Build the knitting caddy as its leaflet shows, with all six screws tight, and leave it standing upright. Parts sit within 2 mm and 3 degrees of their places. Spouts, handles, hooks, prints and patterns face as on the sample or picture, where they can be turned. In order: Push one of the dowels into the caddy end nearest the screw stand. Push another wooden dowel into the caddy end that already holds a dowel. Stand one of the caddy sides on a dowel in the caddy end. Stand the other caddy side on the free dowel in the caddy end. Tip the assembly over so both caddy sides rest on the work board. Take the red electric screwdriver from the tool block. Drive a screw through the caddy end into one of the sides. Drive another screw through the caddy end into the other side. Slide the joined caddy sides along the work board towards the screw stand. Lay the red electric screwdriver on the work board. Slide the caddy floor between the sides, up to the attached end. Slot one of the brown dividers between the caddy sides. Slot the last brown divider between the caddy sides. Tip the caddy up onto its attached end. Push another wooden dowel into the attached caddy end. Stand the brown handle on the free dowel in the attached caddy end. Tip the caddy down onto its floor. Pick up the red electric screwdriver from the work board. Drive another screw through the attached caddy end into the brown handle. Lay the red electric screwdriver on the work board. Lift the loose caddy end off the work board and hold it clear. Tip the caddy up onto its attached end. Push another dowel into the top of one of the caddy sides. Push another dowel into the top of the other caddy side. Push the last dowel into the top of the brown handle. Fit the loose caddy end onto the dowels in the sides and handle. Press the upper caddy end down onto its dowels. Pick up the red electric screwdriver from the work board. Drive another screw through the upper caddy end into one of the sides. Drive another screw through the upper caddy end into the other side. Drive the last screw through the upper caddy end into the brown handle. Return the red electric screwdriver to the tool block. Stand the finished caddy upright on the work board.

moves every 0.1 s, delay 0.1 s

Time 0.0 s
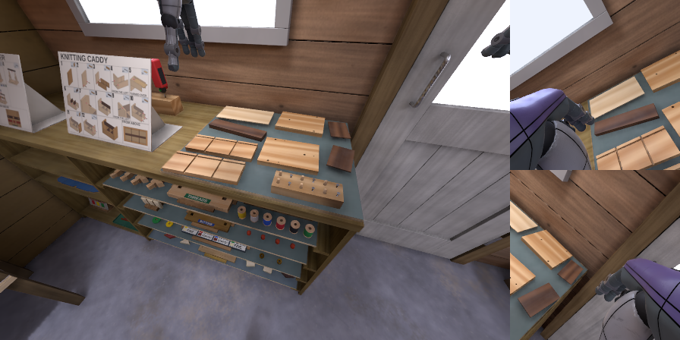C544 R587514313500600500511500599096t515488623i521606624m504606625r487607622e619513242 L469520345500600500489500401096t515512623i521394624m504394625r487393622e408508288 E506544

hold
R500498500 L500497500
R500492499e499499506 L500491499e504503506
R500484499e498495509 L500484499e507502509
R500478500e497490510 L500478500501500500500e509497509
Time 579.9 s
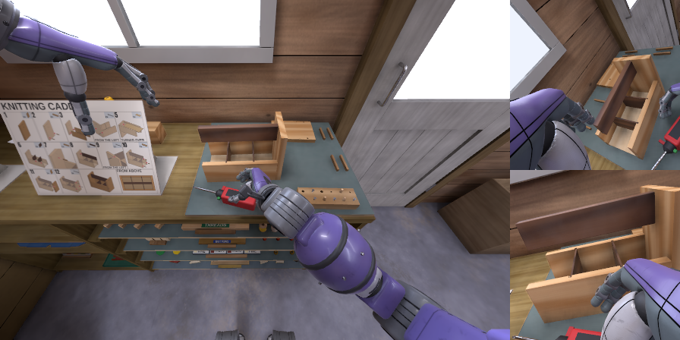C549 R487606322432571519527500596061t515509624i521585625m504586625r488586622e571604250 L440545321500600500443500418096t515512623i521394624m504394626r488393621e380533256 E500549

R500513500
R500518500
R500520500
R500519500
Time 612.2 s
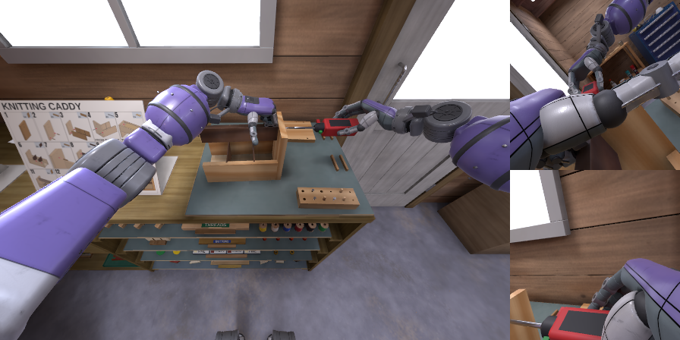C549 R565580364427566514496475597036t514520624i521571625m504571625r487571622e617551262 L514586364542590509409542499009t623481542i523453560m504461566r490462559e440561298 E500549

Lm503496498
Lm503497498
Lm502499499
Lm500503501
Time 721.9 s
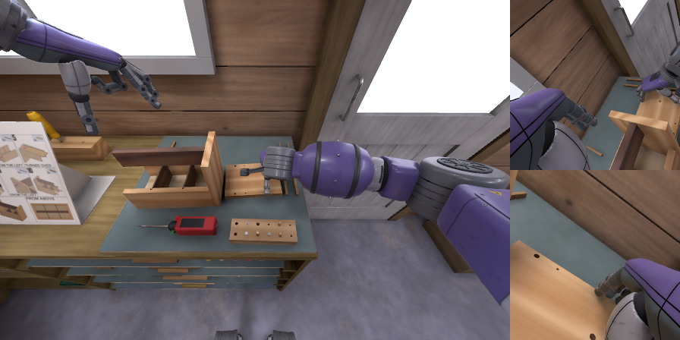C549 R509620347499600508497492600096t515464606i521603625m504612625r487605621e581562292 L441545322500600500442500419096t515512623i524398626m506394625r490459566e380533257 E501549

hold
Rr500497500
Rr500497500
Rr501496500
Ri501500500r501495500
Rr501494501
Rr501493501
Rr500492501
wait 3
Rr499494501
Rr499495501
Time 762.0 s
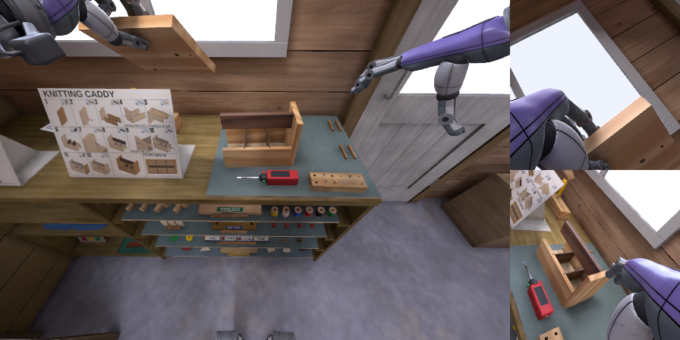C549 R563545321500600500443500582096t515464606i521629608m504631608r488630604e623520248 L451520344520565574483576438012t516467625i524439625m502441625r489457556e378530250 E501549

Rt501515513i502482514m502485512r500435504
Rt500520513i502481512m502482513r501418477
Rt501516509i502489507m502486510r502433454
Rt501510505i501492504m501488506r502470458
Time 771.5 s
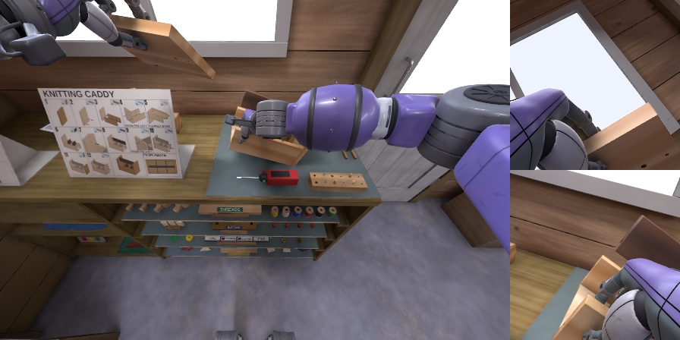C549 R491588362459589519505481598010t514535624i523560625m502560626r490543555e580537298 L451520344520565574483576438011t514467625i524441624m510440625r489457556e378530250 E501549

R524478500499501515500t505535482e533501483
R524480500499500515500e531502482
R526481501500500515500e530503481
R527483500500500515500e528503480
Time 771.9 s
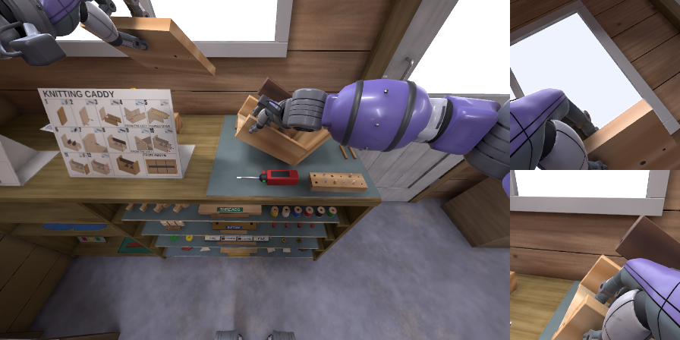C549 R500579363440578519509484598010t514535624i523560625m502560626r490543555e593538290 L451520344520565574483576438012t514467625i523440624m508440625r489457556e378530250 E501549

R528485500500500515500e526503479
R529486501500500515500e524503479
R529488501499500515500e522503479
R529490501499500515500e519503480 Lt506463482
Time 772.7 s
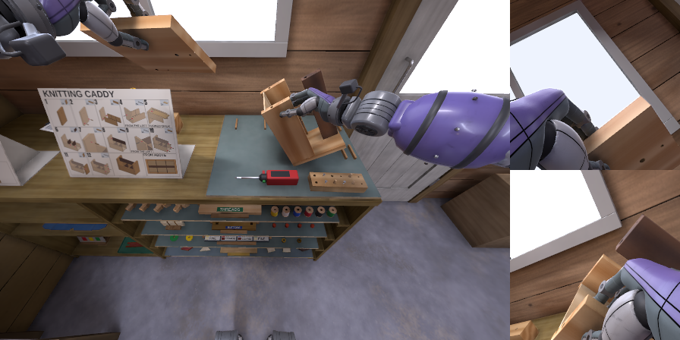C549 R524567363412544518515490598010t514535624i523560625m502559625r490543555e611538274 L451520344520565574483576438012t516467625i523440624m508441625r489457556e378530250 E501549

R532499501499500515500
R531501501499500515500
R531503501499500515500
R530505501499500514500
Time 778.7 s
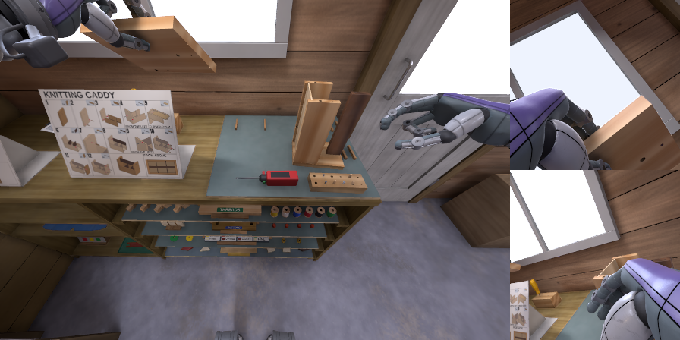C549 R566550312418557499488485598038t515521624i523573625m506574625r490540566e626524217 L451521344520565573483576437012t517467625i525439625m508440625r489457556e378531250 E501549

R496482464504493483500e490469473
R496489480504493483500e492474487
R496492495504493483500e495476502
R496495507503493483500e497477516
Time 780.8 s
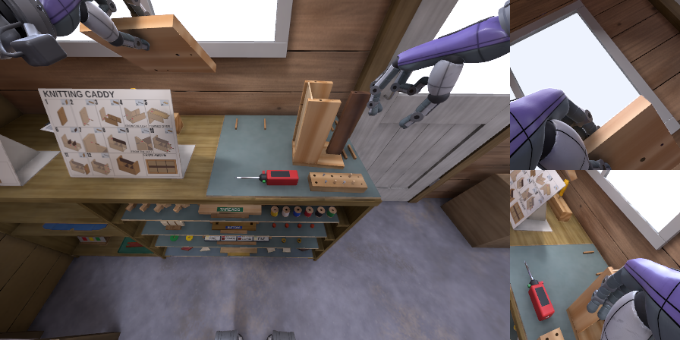C549 R562545321500600500443500582038t515521624i523573625m506574625r490540566e601475236 L451520344520565574483576438012t517467625i525439625m508440625r489457556e378530250 E501549

Rt500485502i497517502m499483486
Rt500475500i495525500m500472468
Rt500473498i494522499m500476459
Rt500481497i494516497m501488465
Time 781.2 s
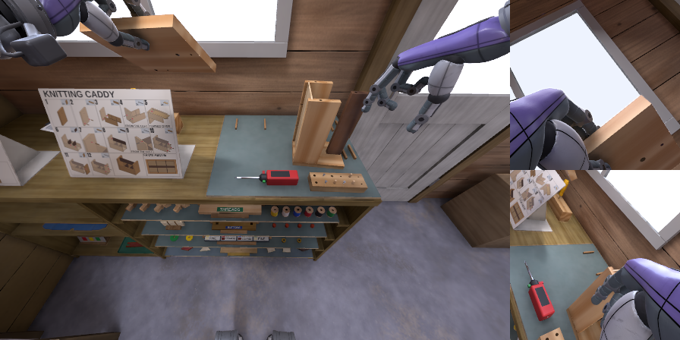C549 R562545321500600500443500582059t515498625i519597626m505546595r490540566e601475236 L451520344520565574483576438012t517467625i525439625m508440625r489457556e378530250 E501549

Rm501497485
Rm501499494
Rm500500496
hold
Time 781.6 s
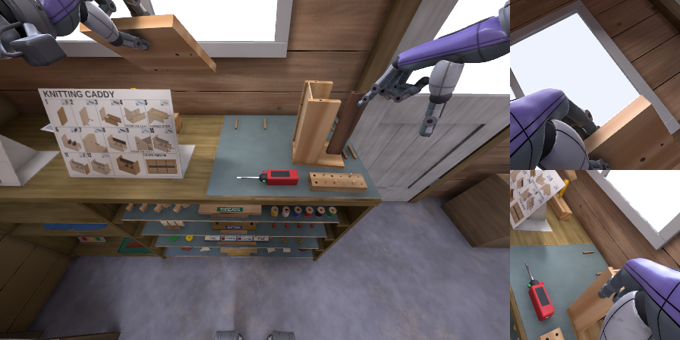C549 R562545321500600500443500582070t515488623i515604624m506543577r490540566e601475236 L451520344520565574483576438012t517467625i525439625m508440625r489457556e378530250 E501549

hold
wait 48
Li497513495m497520489
hold
hold
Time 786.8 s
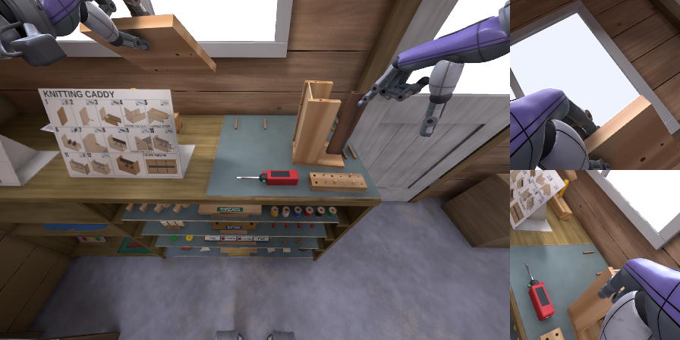C549 R562545321500600500443500582070t515488623i515604624m506544574r490540566e601475236 L451520344520565574483576438012t517467625i524439625m507440625r489457556e378530250 E501549

R500499500
hold
hold
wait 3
R500499500500500501500
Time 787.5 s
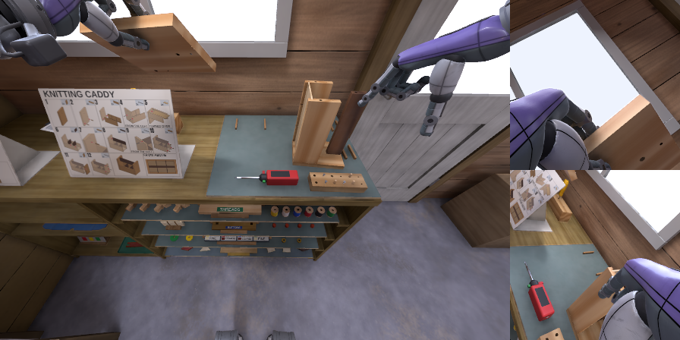C549 R562545321500600500443500582070t515488623i515604624m506544574r490540566e601475236 L451520344520565574483576438012t517466625i524439625m507440625r489457556e378530250 E501549

R500497500501501504500
R499494500503503508500e506505492
R498491501504504511500e507506489
R498488502506505514500e511510488
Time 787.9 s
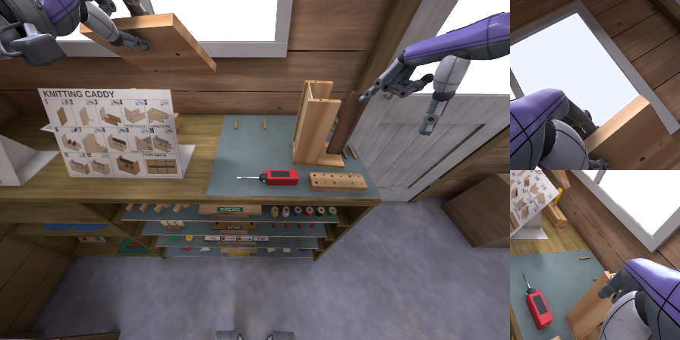C549 R561542322490599504446491584070t515488623i515603624m506544574r490540566e603477233 L451520344520565574483576438012t517466625i524439625m507440625r489457556e378530250 E501549

R498485503507507518500e515514485
R499482504507508521500e516517484
R501479505508509523500e518521483
R504477506508511526500e519524483
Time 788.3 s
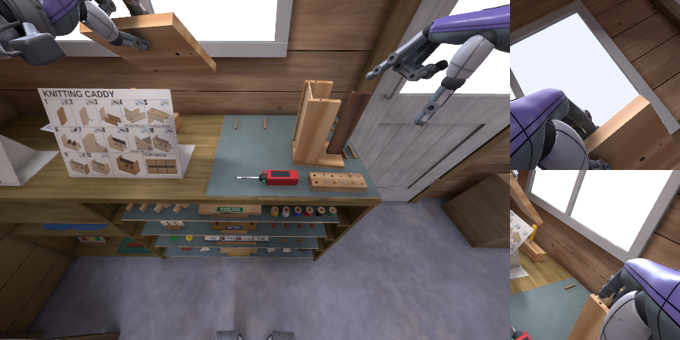C549 R560534324463591517462469587070t515488623i515603624m506544574r490540566e610484226 L451520344520565574483576438012t517466625i524439625m507440625r489457556e378530250 E501549

R507476508508513529500e520529484
R510478509507515530500e520533486
R512481509505515530500e520537489
R513485510503516531500e519540492
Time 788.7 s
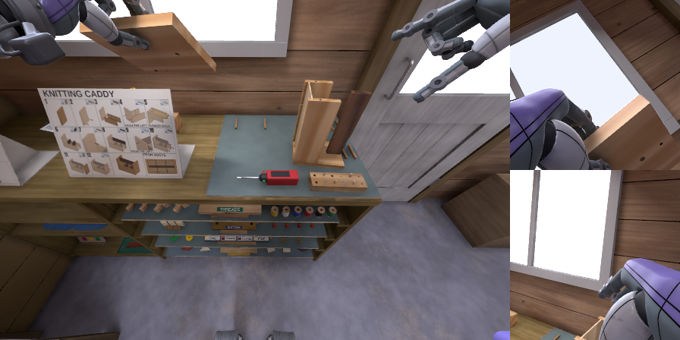C549 R563524328433565536499451587070t515488623i515603624m506544574r490540566e619497220 L451520344520564574483576438012t517466625i524439625m507440625r489457556e378530250 E501549

R512493511499515531500e517541498
R510503511494514530500
R506513512490513526500e512542509
R502524513486512520500e510540512
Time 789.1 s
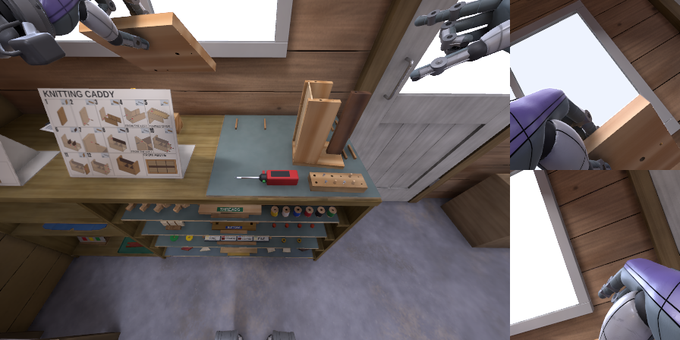C549 R567523334420536549537466586070t515488623i515603624m506544574r490540566e625515221 L451520344520565574483576438012t517466625i524439625m507440625r489457556e378530250 E501549

R497535512482509511500e507535516 Lt503463482i498514495m498519490
R489544507478505501500e505533521
R480549498476498492500e502528524
R474545489478489484500e500521526 Lt503463482m501516492
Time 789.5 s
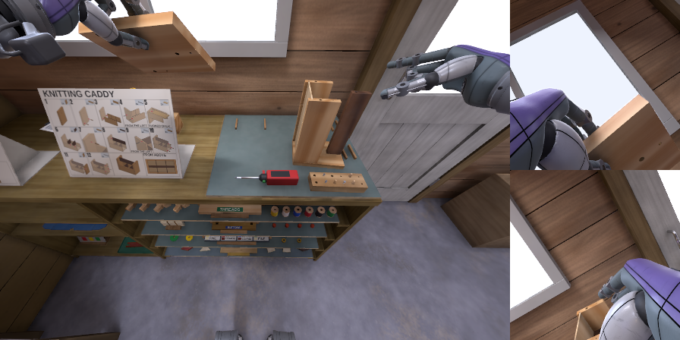C549 R562541336422547542545494589070t515488623i515603624m506544574r490540566e627529230 L451520344520565574483576438012t517467625i525439625m503441625r489457556e378530250 E501549

R475535484483482479500e499516526
R481521483489479476500e498509525
R489511486495477474500e497505523 Lt502464482m500518491
R497501490501477474500e497501519
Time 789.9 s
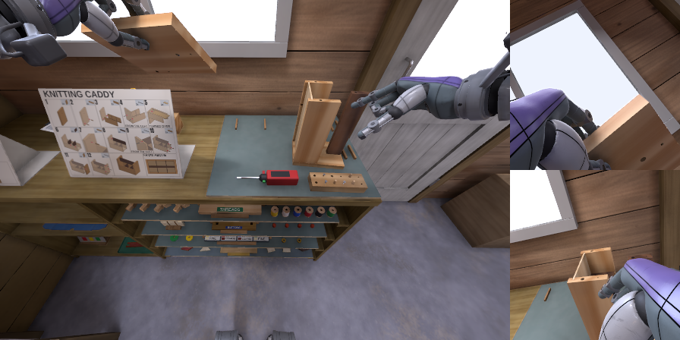C549 R554553328436576510516500599070t515488623i515603624m506544574r490540566e626534240 L451520344520565574483576438012t517466625i525439625m507440625r489457556e378530250 E501549

R502496492504478475500e497499516 Lm498519489
R505493494505478477500e496498516 Li497513495m496521487
R507491494505478478500e496497515 Lm495522486
R507490494504479480500e496495514
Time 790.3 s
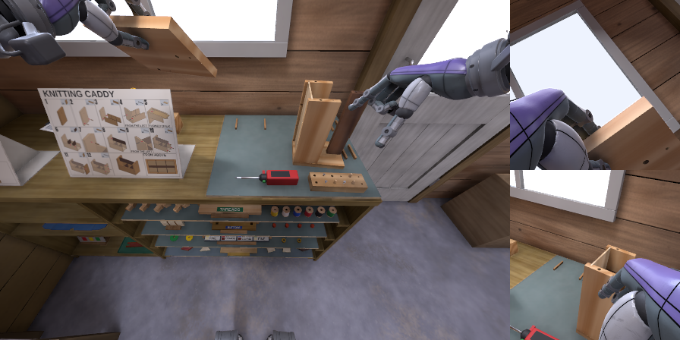C549 R557551325464593500483494598070t515488623i515603624m506544574r490540566e624533247 L451520344520565574483576438012t516466625i526440625m509440625r489457556e378530250 E501549

R506490494504481482500
R506491495504483484500 Lm499518490
R505492495503484486500
R505492495502486489500
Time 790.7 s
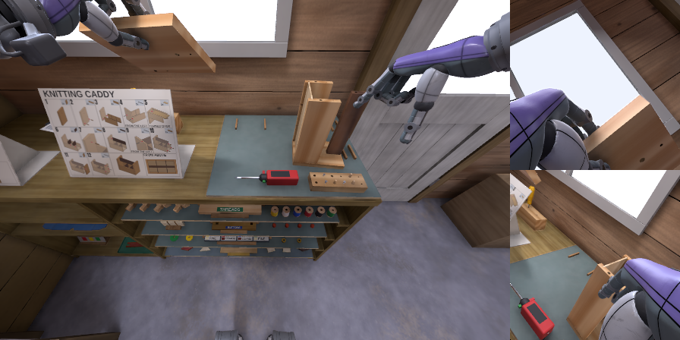C549 R560547323488599499456496590070t515488623i515603624m506544574r490540566e623532251 L451520344520565574483576438012t516466625i525439625m504440625r489457556e378530250 E501549

R504493496502488491500 Li497514494m501517491
R503495497501491493500
R502496498501494495500e499496503
R501498499500497497500e499495502 Lm498519490
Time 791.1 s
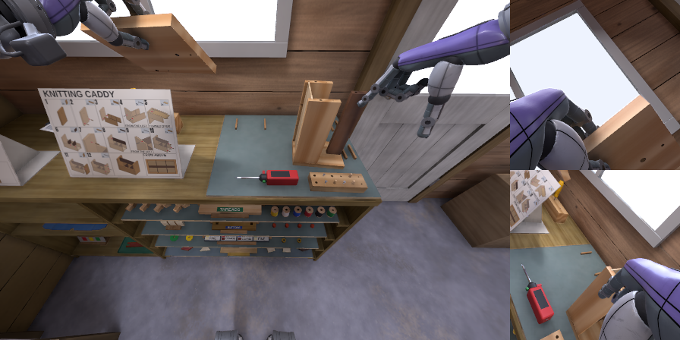C549 R562545321499600500444499583070t515488623i515603624m506544574r490540566e622530253 L451520344520565574483576438012t516466625i525439625m507440625r489457556e378530250 E501549

R500499499500499499500
R500500500
Li498516494m506512494
hold
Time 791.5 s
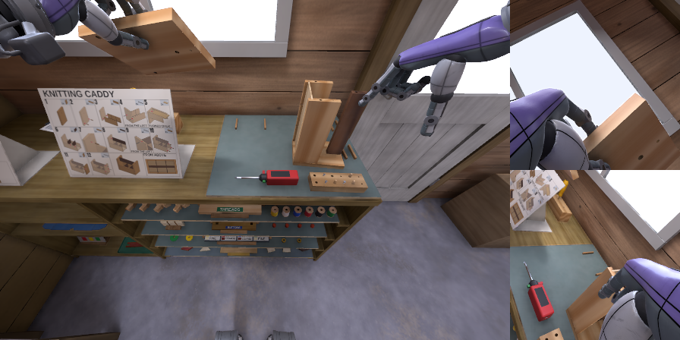C549 R562545321500600500443500582070t515488623i515603624m506544574r490540566e622530253 L451520344520565574483576438011t517466625i524438625m501441624r489457556e378530250 E501549

Lt501464482m504514493
Lt501465483i497515495m500519490
Li496514495m499521489
hold
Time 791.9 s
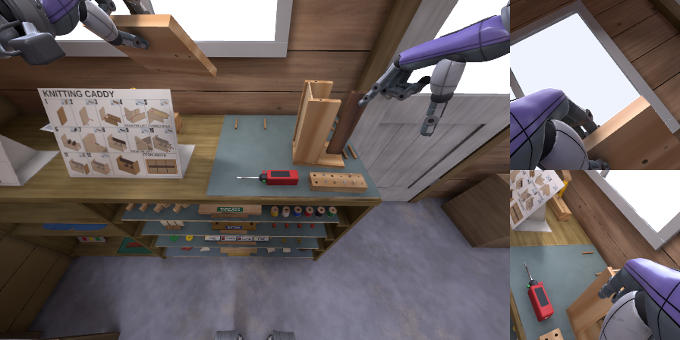C549 R562545321500600500443500582070t515488623i515603624m506544574r490540566e622530253 L451520344520565574483576438012t516466624i526439625m505439626r489457556e378530250 E501549

Rt500502501i500499500
R500505501500502500500t500510501i500494501 Li497516494m505514493
R501512503500504500500t500516501i500489501
R502525507500508500500t500513501i500491500
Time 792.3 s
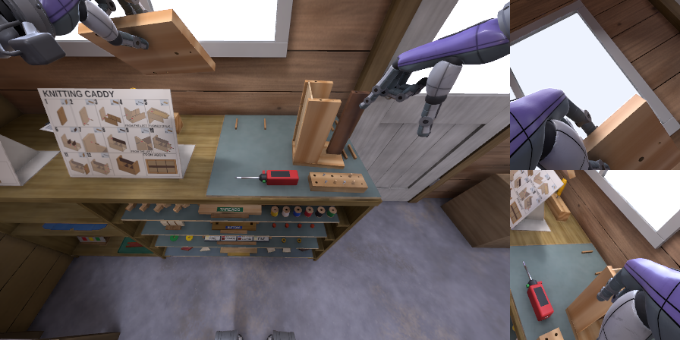C549 R563547322500600500445500584058t515496625i515595627m506544574r490540566e622530253 L451520344520565574483576438012t516466624i524438625m503440625r489457556e378530250 E501549

R503538510500512500500 Li498517493m502518490
R504548512500515500500t500504499i500494499
R504553513500516500500t500508499i500491499
R504553514501516500500t500510500i500490500 Li496514495m497521488
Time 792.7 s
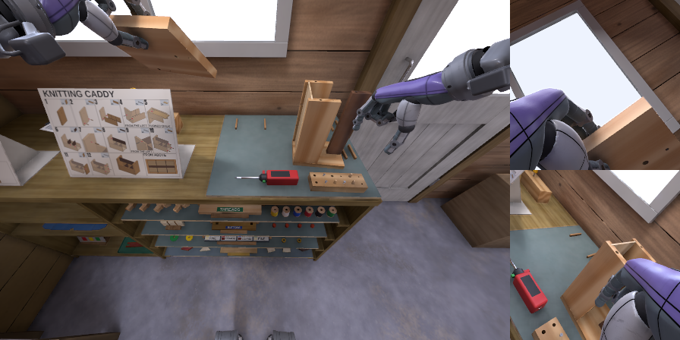C549 R564566327500600499463501593043t515506625i515586626m506544574r490540566e623535251 L451520344520565574483576438012t515466624i526440624m509439626r489457556e378530250 E501549

R504554514501517500500t500510500i500489500
R504554514500517500500t500510500i500488500
R504553514500517500500t500509500i500488500e494516511 Li497516494m501519490
R504554513501515500500t500509500i500488500e493517511
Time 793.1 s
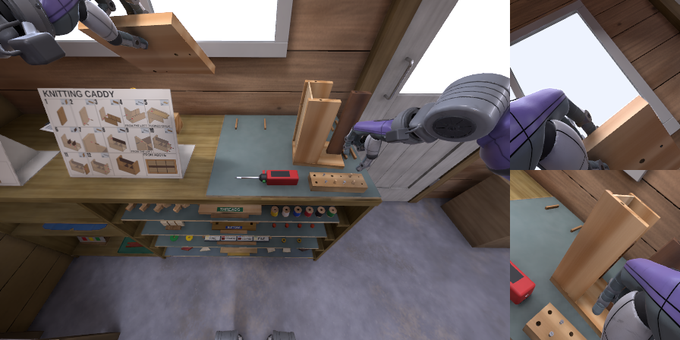C549 R566589333500600499487501599024t515519625i515572626m506543574r490540566e621542254 L451520344520565574483576438012t515466624i524438625m502440625r489457556e378530250 E501549

R503551511501512500500t501510500i500494500e493517510
R502541507500508500500t501500499 Li497517493m505516492
R501530503t501510498i502488497m500500499r500500499
R500517501501502499500t500503500i500498500m500500501r500500501
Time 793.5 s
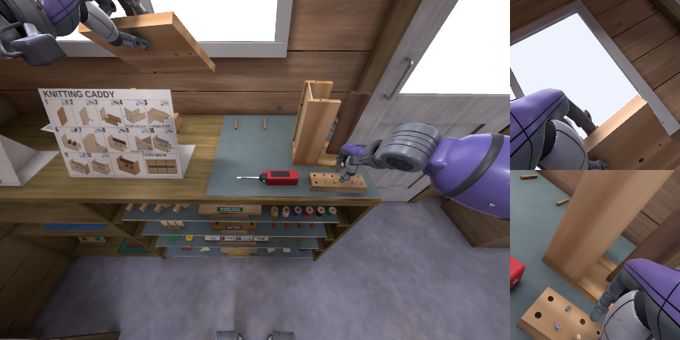C549 R567607336500600499500501600013t515525624i516564625m506543574r490540566e619548257 L451520344520565574483576438012t515466624i524439625m503440625r489457556e378530250 E501549

R500506500m500500501 Lt502465483m502519490
R500501500500500500500t499501500i499501500m500500501r500500501
Rt499501500i499502500
Li497514494m494521488
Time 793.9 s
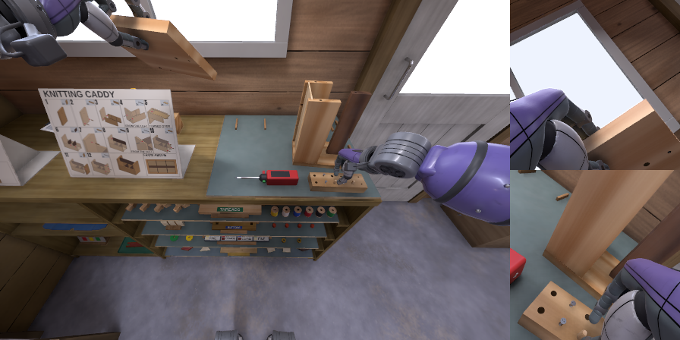C549 R567609336500600500501500600007t515530624i516561625m506543574r490540566e619549257 L451520344520565574483576438012t515467625i524441624m511439625r489457556e378530250 E501549

R500499500
hold
hold
hold
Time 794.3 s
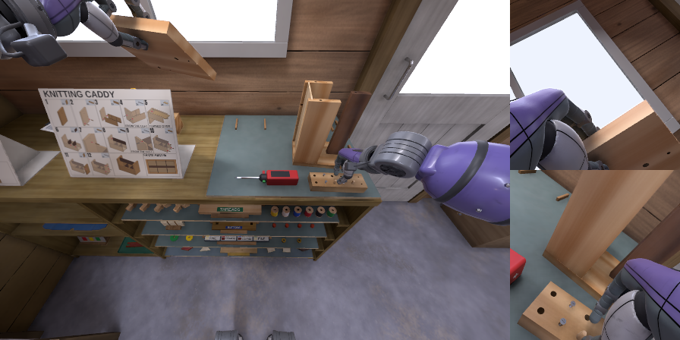C549 R567609336500600500501500600008t515530624i515563625m506543575r490540566e619549257 L451520344520565574483576438012t514466624i524440624m509439625r489457556e378530250 E501549

hold
Lt504464483
hold
hold
R500503500
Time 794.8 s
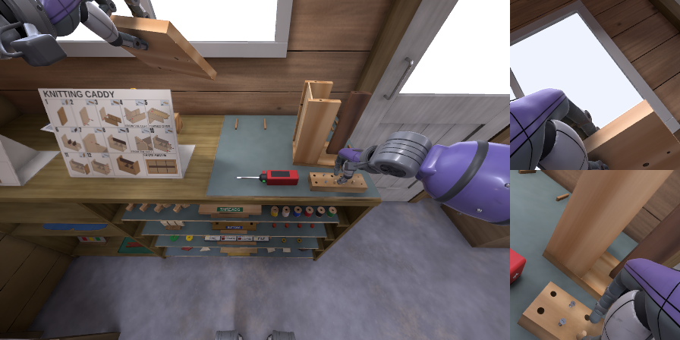C549 R567609336500600500501500600008t515530624i515563625m506543575r490540566e619549257 L451520344520565574483576438012t515467625i524440624m509439625r489457556e378530250 E501549

R500505500
R500509500 Lt505464483i498513495m496522487
R500511500
R500510500
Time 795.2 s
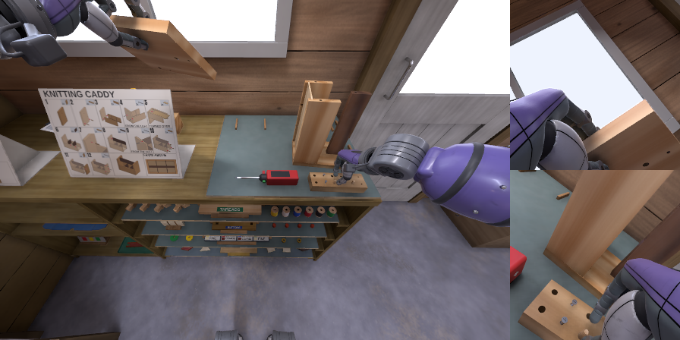C549 R567612336500600500501500600008t515530624i515563625m506543575r490540566e618550258 L451520344520565574483576438012t515467625i524440625m506440625r489457556e378530250 E501549

R501507500 Lm500519490
hold
Li497515494m501517491
Lt502464483m503515492
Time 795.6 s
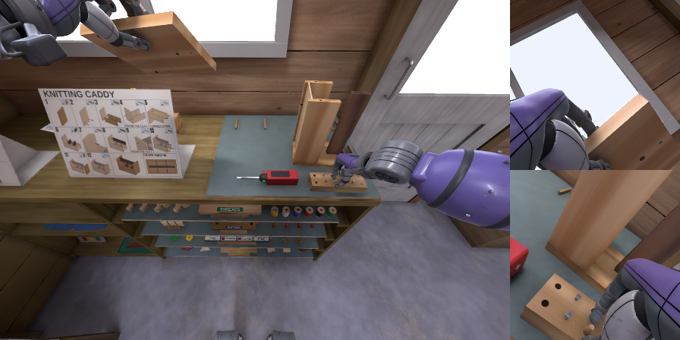C549 R567614336500600500501500600008t515530624i515563625m506543575r490540566e618551258 L451520344520565574483576438011t517467625i524439625m502442624r489457556e378530250 E501549

hold
Rt500502500i500498500
Rt500505500i500496500 Lt500464482m499518490
hold
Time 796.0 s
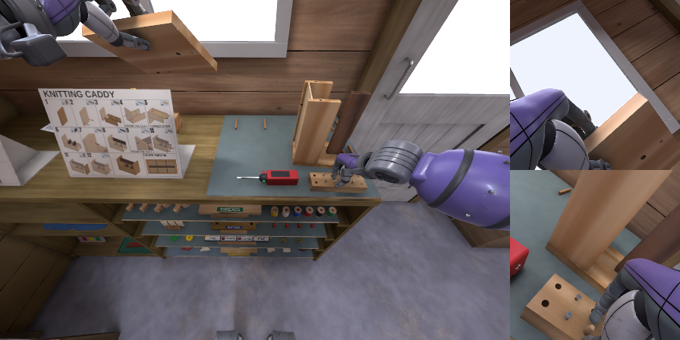C549 R567614336500600500501500600007t515531624i515562625m506543575r490540566e618551258 L451520344520565574483576438012t518467625i523439625m507441625r489457556e378530250 E501549

Rt500504500i500496500
Rt500504500i500496500
Rt500504500i500496500
Rt500504500i500495500
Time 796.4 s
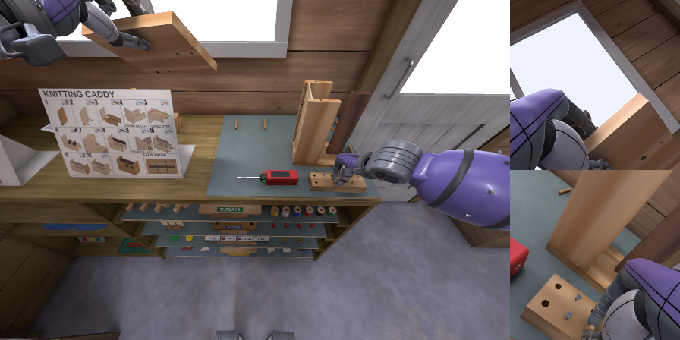C549 R567614336500600500501500600000t515536624i516558626m506543574r490540566e618551258 L451520344520565574483576438012t517467625i523439625m507441625r489457556e378530250 E501549

Rt500501499i500498499
Rt501504498i501495498m500500497r500500498
Rt501505498r500500497
Rt501507499i501495499m500500497r500500497 Lt499464483
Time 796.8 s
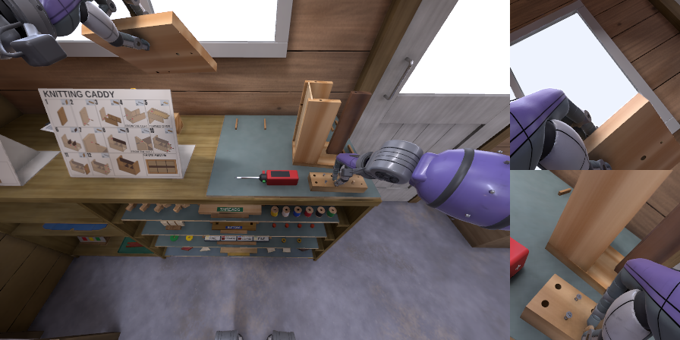C549 R567614336500600500501500600000t515537624i516556625m506544573r490540565e618551258 L451520344520565574483576438012t517467625i523439625m507441625r489457556e378530250 E501549

Rm500500497r500500497
Rm500500497r500500497
Ri501494498m500500497
hold
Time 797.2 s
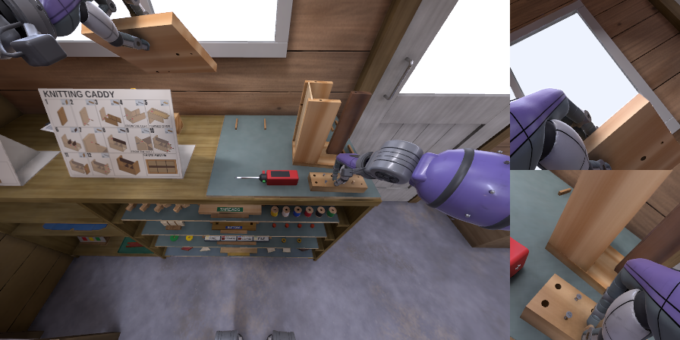C549 R567614336500600500501500600000t515538625i516556626m506544569r490540562e618551258 L451520344520565574483576438012t517467625i523439625m507441625r489457556e378530250 E501549

Rm500500498r500501499
hold
hold
R500498500
R500494500
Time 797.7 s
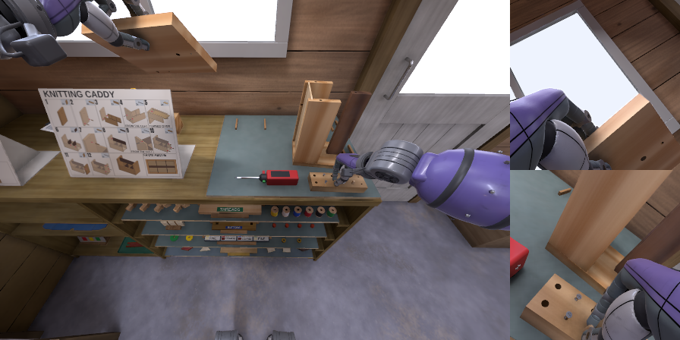C549 R567614336500600500501500600000t515538625i516556626m506544567r490541560e618551258 L451520344520565574483576438012t517467625i523439625m507441625r489457556e378530250 E501549

R499486500
R499479501 Lt498464483i498515494
R499469504
R499461506
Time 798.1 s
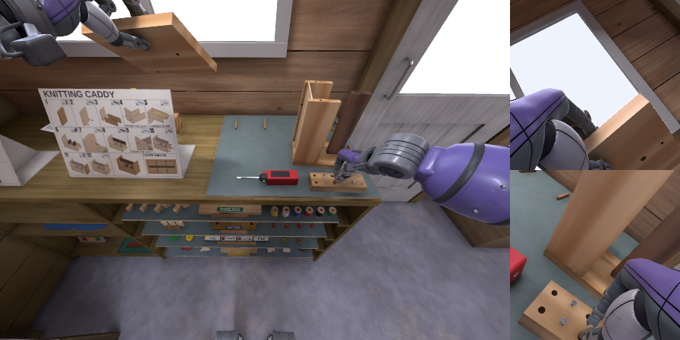C549 R566607337500600500501500600000t515537625i516556626m506544567r490541560e619548258 L451520344520565574483576438012t516467625i524439625m507441625r489457556e378530250 E501549

R498454508
R497451509e499483510 Lt501464483i498513495m498520489
R497448510
R497448509
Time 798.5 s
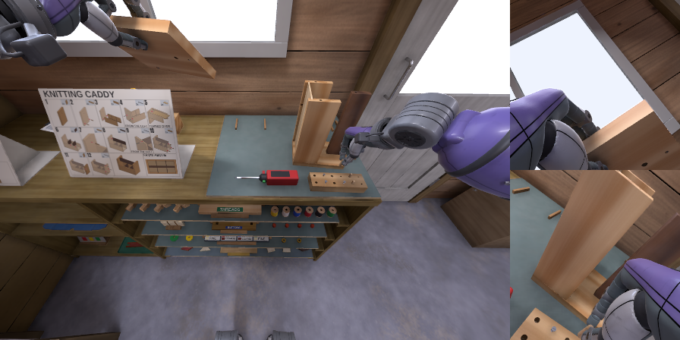C549 R565587340500600500500500600000t515537625i516556626m506544567r490541560e618542262 L451520344520565574483576438012t513467625i524440624m505440625r489457556e378530250 E501549

R497447509 Lt503464483m501519490
R498449509
R497447510
R497449511 Lm506516492
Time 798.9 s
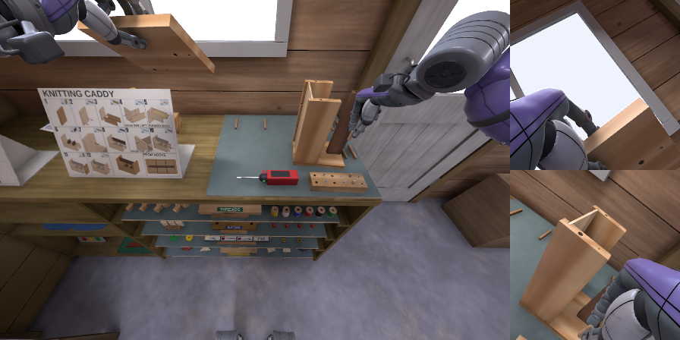C549 R564564344500600500501500600000t515537625i516556626m506544567r490541560e615536268 L451520344520565574483576438012t513467625i524440625m500441624r489457556e378530250 E501549

R496454514e487481519
R494462519 Li497514495m504517491
R491473530 Li497513495m498521488
R489486540
